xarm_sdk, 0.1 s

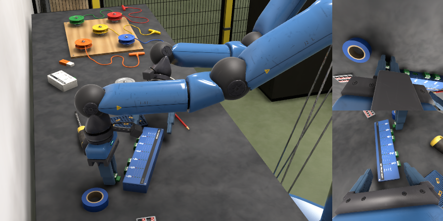R 569 143 891, 8 70 -71, 99 -11 0, 88. L 659 329 867, -12 1 -99, -12 -99 0, 15. Base. Camera 475 1090 1565, 5 -84 -54, -100 -6 0
right.set_servo_cartesian([568.8, 143.3, 891.0, 179.9, -44.9, 83.5])
right.set_gripper_position(792)
left.set_servo_cartesian([659.5, 329.4, 866.8, 180.0, 7.1, -7.0])
left.set_gripper_position(134)
base.move(0.0, 0.0, 0.0)

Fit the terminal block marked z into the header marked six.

right.set_servo_cartesian([572.9, 184.6, 894.5, 180.2, -44.9, 83.4])
left.set_servo_cartesian([652.6, 332.0, 865.4, 180.1, 7.0, -7.0])
left.set_gripper_position(0)
base.move(0.1, 0.1, 0.0)
